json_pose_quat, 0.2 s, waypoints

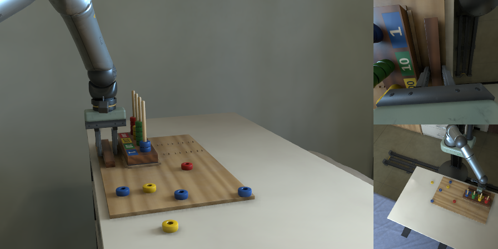R 431 432 22, 0 0 -100, -100 1 0, 31. Base. Camera 352 -701 371, 26 93 -24, 96 -27 -2
{"arm": {"position": [0.431, 0.432, 0.022], "rotation": [0.000, -0.705, 0.709, 0.001], "gripper": 0.031}, "base": [0.000, 0.000, 0.000]}

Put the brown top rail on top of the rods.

{"arm": {"position": [0.432, 0.432, 0.021], "rotation": [0.003, -0.702, 0.712, 0.000], "gripper": 0.000}}
